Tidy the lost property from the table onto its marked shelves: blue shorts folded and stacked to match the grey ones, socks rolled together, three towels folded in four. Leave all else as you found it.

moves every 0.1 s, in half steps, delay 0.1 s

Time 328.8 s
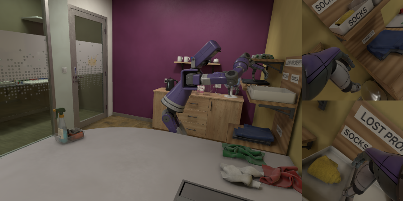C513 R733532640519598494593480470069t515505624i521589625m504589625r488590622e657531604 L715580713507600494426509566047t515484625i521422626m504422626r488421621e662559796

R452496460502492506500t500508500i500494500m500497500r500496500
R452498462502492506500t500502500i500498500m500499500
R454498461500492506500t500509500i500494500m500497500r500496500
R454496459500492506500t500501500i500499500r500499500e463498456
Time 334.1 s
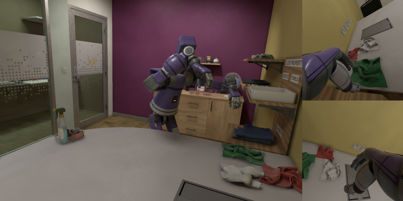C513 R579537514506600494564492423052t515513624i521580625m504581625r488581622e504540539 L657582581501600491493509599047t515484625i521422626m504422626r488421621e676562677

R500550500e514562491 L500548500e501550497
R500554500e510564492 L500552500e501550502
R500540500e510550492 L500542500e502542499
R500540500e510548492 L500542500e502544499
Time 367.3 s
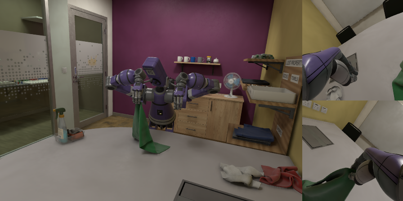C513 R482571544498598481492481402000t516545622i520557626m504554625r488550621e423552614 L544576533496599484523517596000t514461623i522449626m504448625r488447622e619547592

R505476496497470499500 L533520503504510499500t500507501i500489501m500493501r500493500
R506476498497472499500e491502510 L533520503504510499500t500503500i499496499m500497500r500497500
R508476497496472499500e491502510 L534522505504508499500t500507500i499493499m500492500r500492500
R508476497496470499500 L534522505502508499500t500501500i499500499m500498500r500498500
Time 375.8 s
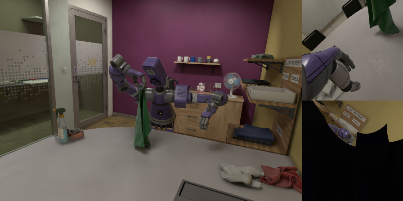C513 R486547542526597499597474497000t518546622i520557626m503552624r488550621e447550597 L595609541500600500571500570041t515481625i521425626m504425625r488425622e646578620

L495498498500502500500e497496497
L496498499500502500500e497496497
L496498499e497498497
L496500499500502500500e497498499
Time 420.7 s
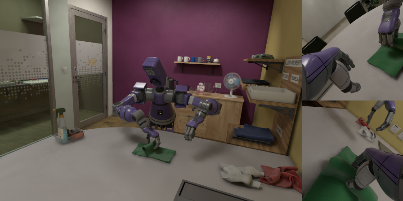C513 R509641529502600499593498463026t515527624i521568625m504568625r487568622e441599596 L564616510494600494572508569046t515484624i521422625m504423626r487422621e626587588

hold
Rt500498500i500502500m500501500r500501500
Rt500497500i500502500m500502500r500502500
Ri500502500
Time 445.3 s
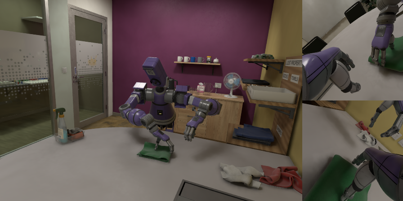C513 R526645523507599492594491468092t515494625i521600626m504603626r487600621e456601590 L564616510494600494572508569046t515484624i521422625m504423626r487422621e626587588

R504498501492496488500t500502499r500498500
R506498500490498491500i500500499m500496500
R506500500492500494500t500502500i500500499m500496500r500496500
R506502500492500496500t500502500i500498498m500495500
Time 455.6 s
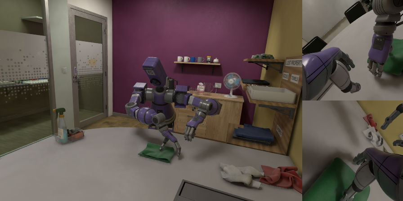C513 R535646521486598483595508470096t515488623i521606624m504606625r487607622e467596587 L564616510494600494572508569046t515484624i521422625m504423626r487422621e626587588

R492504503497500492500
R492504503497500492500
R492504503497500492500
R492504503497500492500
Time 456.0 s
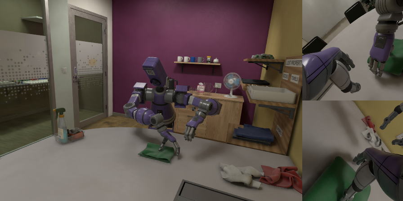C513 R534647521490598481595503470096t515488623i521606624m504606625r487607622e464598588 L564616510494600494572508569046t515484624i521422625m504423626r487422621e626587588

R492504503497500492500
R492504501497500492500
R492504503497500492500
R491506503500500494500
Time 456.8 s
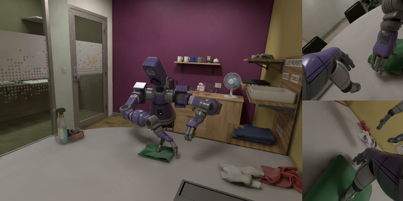C513 R531648522501597477595492470096t514488623i521606624m504606625r487607622e456603591 L564616511494600494572508569046t515484624i521422625m504423626r487422621e626587588

R494510500
R496510499
Rt503498500
hold
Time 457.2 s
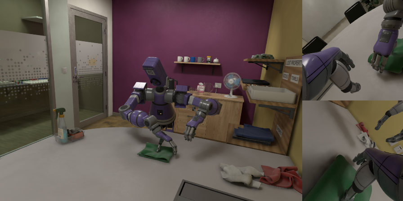C513 R531647522504597477595489470096t514488623i521606624m504606625r487607622e455604592 L564616511494600494572508569046t515484624i521422625m504423626r487422621e626587588

hold
R498510501499500496500
R496510501498500494500t504499500
R496510501499500492500t504499500
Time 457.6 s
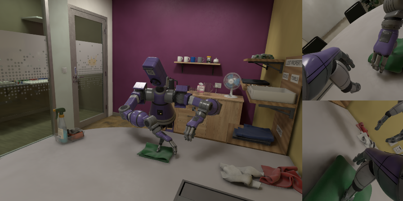C513 R531647522504597476595488470096t514488623i521606624m504606625r487607622e455604592 L564616511494600494572508569046t515484624i521422625m504423626r487422621e626587588

R496510501499500492500
R497510499499500492500t505499500
Rt504502501i500498501m500499500r500498500
R494512500498500494500
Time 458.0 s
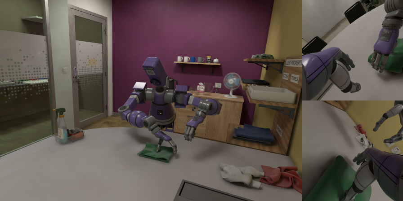C513 R531647522508597475594484470096t514486622i521606624m504606625r487607622e453606593 L564616511494600494572508569046t515484624i521422625m504423626r487422621e626587588

R492512503t502504501i500497501m500497500r500498500
R492514503t502504501i500496501m500499500r500494500
R494514500500500494500t501511503i500492502m500497501
R494514500t502504501i500498500m500496500r500498500
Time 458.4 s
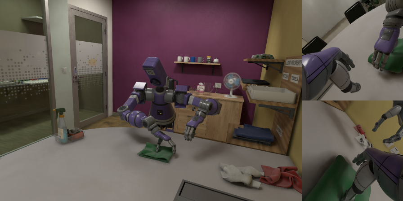C513 R530647522509596474594483470096t513489623i521601626m504604625r487601622e452606593 L564616511494600494572508569046t515484624i521422625m504423626r487422621e626587588

R492514501t502511503i500497501m500498500r500497500
R494516500501498496500t502503500i500501499r500499500
R494516500500498494500t502505500i500497499m500496499r500497500
R494516500t502509502i500498500m500497500r500497500
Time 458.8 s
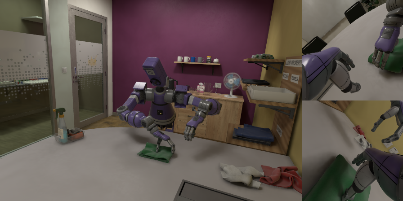C513 R529647523511596474594482470091t513493624i521598626m504601625r487598622e451607594 L564616511494600494572508569046t515484624i521422625m504423626r487422621e626587588

R494516500t502503501i500501500m500499500r500499500
R494516502500500494500t502506501i500498500m500496501r500497500
R494518502t502511501i500495500m500496500r500496500
R494518500498498494500t502501500i500500499m500498500r500499500
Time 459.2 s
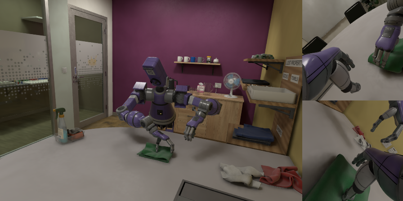C513 R528646523512596474593480470084t513496624i521595626m504597626r487595622e449607595 L564616511494600494572508569046t515484624i521422625m504423626r487422621e626587588

R494516500498498494500t502504500i500497500m500496500r500496500
Rt502504500i500497500m500495500
R496518499t502504500i500495500r500496500
R494516500t502506501i500496500m500496500r500497500
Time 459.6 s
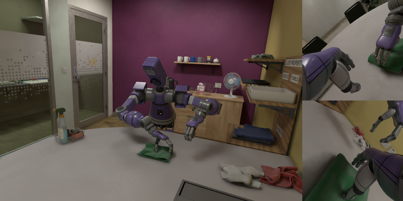C513 R527646523513595473593479471077t513499624i521591626m504591625r487591622e448608595 L564616511494600494572508569046t515484624i521422625m504423626r487422621e626587588

Rt502506501i500496500m500496500r500496500
R496516501t502506500i500497500
R496516501i500496500m500496500r500496500
R496514501t502505500
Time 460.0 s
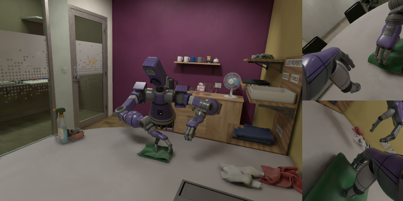C513 R526646524513595473593479471068t513504624i521587626m504587625r487587622e447608596 L564616511494600494572508569046t515484624i521422625m504423626r487422621e626587588

R496514501t502506501i500496500m500496500r500496500
R496512501t502506501i500498500m500499500r500495500
R496512501t503516500i500493500m500496500r500495500
Rt502504500i500499500m500499500r500500499
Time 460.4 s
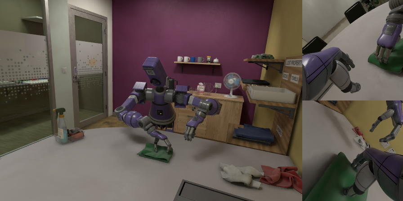C513 R525646524513595473593479471060t513508624i521583626m504584626r488582622e446608596 L564616511494600494572508569046t515484624i521422625m504423626r487422621e626587588

R500512500t503509499i500495499m500496499r500496500
R502510499501500497500t503496501i500503500m500501500r500502500
Rt503496501m500501500r500502500
Rt503495501
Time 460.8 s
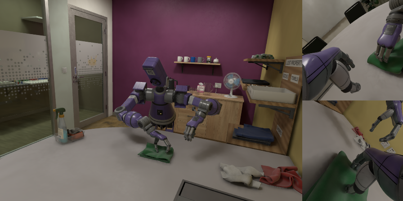C513 R524647524514595473593478471051t513514624i521580625m504581625r488580622e446609597 L564616511494600494572508569046t515484624i521422625m504423626r487422621e626587588

Rt504495500i500501500
R500508500t504494500i500501500m500501500r500501500
R502500499504500505500t505494500e502486495
R504490501503500509500t505493500i500501500m500501500r500502500e508474487
R506482500504500511500t505493500m500501500
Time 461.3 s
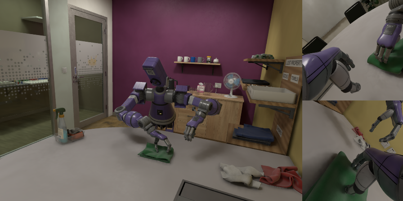C513 R525646524513596474593480471056t514512624i521583626m504583625r487583622e447607596 L564616511494600494572508569046t515484624i521422625m504423626r487422621e626587588

R506478500504500511500t503495500i500501500m500501500
R506474498504500511500t501498500m500501500
R508478497504500511500t497501500i500502500m500502500r500502500
R515488495504500511500t497502500
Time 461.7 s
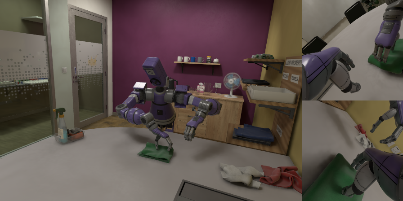C513 R526642524504597477595489470063t519505624i521584626m504584625r487585621e449602593 L564616510494600494572508569046t515484624i521422625m504423626r487422621e626587588

R523496494502500512500t497501500i500503500m500503500r500503500
R525500493503500514500
R523500492505500513500t499499500i500503500m500503500r500502500
R523500492504500511500
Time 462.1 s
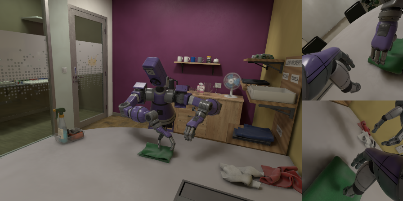C513 R529640523495598479595498470065t515507624i521587626m504587625r487587621e456597589 L564616510494600494572508569046t515484624i521422625m504423626r487422621e626587588

R523500494502500512500t500498500i500502500m500502500r500502500
R523500494502500512500t500498500r500502500
R521502495504500511500m500501500
R513508495503500508500
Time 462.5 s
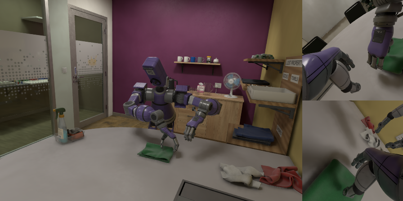C513 R534641521487598482595507470069t515505624i521589626m504589625r487589622e465594587 L564616510494600494572508569046t515484624i521422625m504423626r487422621e626587588

R506512498
R502516499499500503500
R502516499
R504518499501500502500
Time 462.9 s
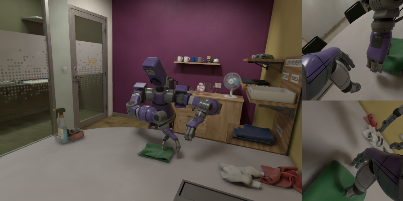C513 R536643521483597483595511470070t515504624i521589626m504589625r487590621e469594586 L564616510494600494572508569046t515484624i521422625m504423626r487422621e626587588

R502518499
R502518499501500502500e506498498
R502516499e505492496
R504516499501500502500e506494500
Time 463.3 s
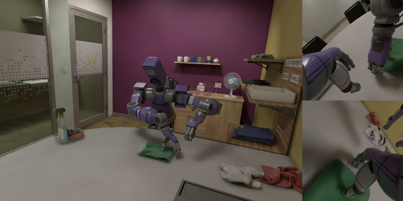C513 R536647520482597484595513470070t515504624i521589626m504589625r487590621e471595586 L564616510494600494572508569046t515484624i521422625m504423626r487422621e626587588

R502512499e506498500
R502508499e504498499
Ri500501500
hold
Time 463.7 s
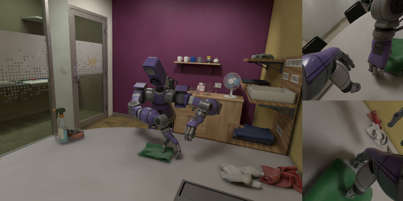C513 R537649520481597484595514471070t515503624i521589626m504589625r487590621e472594586 L564616511494600494572508569046t515484624i521422625m504423626r487422621e626587588

hold
R498504501501500502500t500502501i500501500r500497500
R496504501t501508501i500498500m500498500r500494500
R494504502501500504500t501518500i500492500m500495500
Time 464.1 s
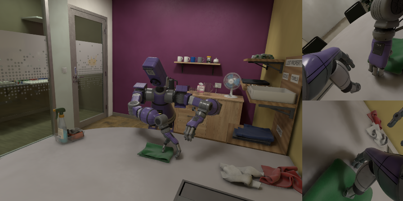C513 R536649520481597484595514471070t515504625i521589626m504589625r487588621e472594586 L564616511494600494572508569046t515484624i521422625m504423626r487422621e626587588

R494504502t502526498i500486500m500493500
R494504502t502534493i500480498m500489498r500497500
R494504500501502502500t502528492i500481497m500487498r500493500
R494504500501500504500t501514496m500488499r500488500
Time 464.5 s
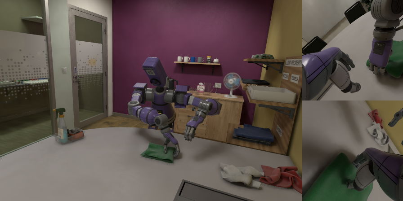C513 R535649521479597484594516471029t516532622i521573625m504579624r487583622e472593586 L564616511494600494572508569046t515484624i521422625m504423626r487422621e626587588

R496504501t500502500i500494499r500488500
R496502501501500502500t500495502i500499500m500499501r500495500
R492504503501502504500t499489503i500502501m500502501
R492504503t499481503i500508501m500507501r500506500
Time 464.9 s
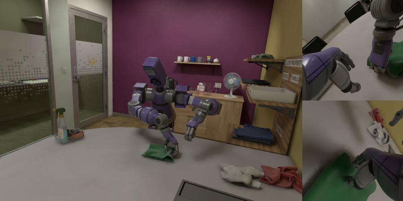C513 R535649521478596485594517470021t516534621i521569624m504571624r487572622e472593586 L564616511494600494572508569046t515484624i521422625m504423626r487422621e626587588

R494504500t500486503i500504501m500502501r500502500
R494502500501500502500t500487502i500504501m500502501r500503500
R494502502501500504500t501494501i500499500m500498500r500499500
R494504502r500499500
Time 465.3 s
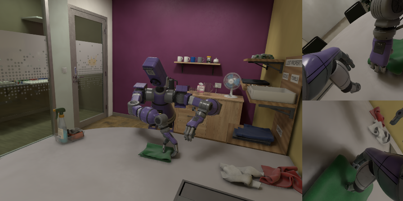C513 R534649521476596486594519470042t514518625i521575626m504575626r487576622e471593586 L564616511494600494572508569046t515484624i521422625m504423626r487422621e626587588

R494504500501500504500t501503500i500497500m500497500r500497500
R492502501t501508499m500499500r500494500
R492502501501500504500t501519496i500492499m500496499
R494502502501500504500t503532491i500484496m500492498r500496500
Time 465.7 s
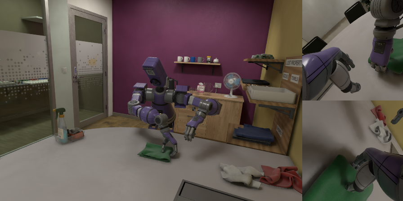C513 R533649521474596486593521470037t515521624i521573625m504573625r487571622e471592586 L564616511494600494572508569046t515484624i521422625m504423626r487422621e626587588

R496502501t504536486i500479494m500489497r500497500
R496502501501500502500t503524491i500485496m500491498r500496500
R494502502501500504500t503521491i499485496m500492498r500495500
R494500502t502519492r500495500
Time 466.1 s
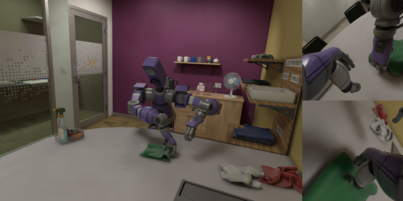C513 R532649522472595487593523471012t516538621i521565624m504566624r487567622e471592586 L564616511494600494572508569046t515484624i521422625m504423626r487422621e626587588

Rt502519492m501492498r500495500
R494500500t502519493r500496500
R494500502t503523491i500483495m501492498r500496500
R494500502501500502500t503525489i500482494m500491497
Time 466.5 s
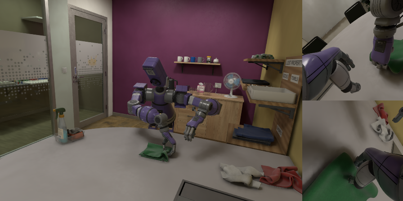C513 R530649522471595487592524471011t516538622i520564625m504564624r487563622e471592586 L564616511494600494572508569046t515484624i521422625m504423626r487422621e626587588

R494500502t503527487i499479493m500490497r500496499
R496500499t503529485i499478492m500489496
R494500500t504530484i499477491m500489496
R494498500t504529486i499479492r501497500
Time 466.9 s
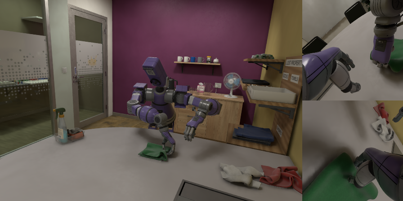C513 R530648522470595487592525471009t516538622i521563625m504562625r487560622e470591586 L564616511494600494572508569046t515484624i521422625m504423626r487422621e626587588

R494498502t502522491i499483494m501492497r501496500
R496498501501500502500t501514495i500487496m501494498
R496500501t501513495i500488496
R498500501m500494498
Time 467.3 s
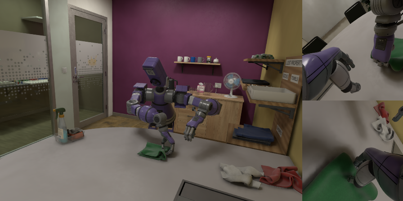C513 R528648523470594488592526471010t517537623i522564625m504562625r488558623e469591586 L564616510494600494572508569046t515484624i521422625m504423626r487422621e626587588

hold
hold
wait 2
R495488504499500496500
R489476506498500494500
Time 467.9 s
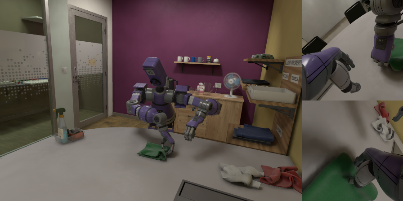C513 R528648523470594488592526471011t516537623i521564625m504562625r488558622e469591586 L564616510494600494572508569046t515484624i521422625m504423626r487422621e626587588

R487470507497500492500
R488472508499500492500
R488472508499500492500
R486470507497500492500
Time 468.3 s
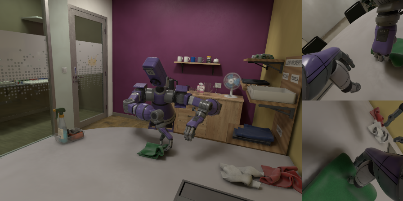C513 R526642525475596486593520471011t516537623i521564625m504562625r488558622e462590587 L564616510494600494572508569046t515484624i521422625m504423626r487422621e626587588

R475462513497502491500
R464452517496504489500e440480515
R458448519498504488500t501517494i500486496m500494498
R458448519498504488500t501521492i500484495m500493497
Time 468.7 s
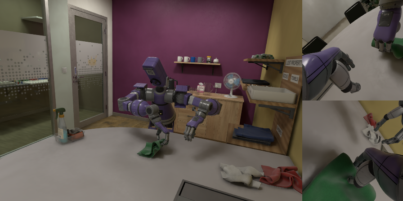C513 R520633527481597483594513468011t516537623i521564625m504562625r488558622e452587589 L564616510494600494572508568046t515484624i521422625m504423626r487422621e626587588

R456448520498504488500t501515495i499488496m500494498
R459446521496506489500t501518493i499485495m500493497
R459448521497506491500t501515495i499487496m501494498r500498499
R460450518499504490500
